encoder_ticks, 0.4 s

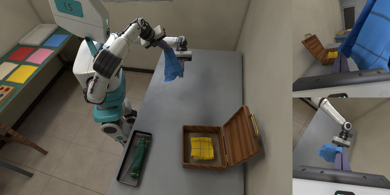R joints 150 20 -111 109 113 -54 -3, 442 35 442, 53 33 -78, 84 -11 53, 2. L joints 61 28 -55 74 130 -69 -73, 508 -31 278, -17 -95 -25, -98 17 0, 2. Torso joints 402. Base. Camera 380 -800 1052, -9 63 -77, 99 -3 -15
3750,2279,788,3291,3334,1439,2011,2,2739,2370,1417,2895,3524,1268,1222,2,402,0,0,2048

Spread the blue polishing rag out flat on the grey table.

3757,2296,799,3336,3327,1469,2024,0,2794,2379,1384,2931,3465,1308,1318,0,402,0,0,2048
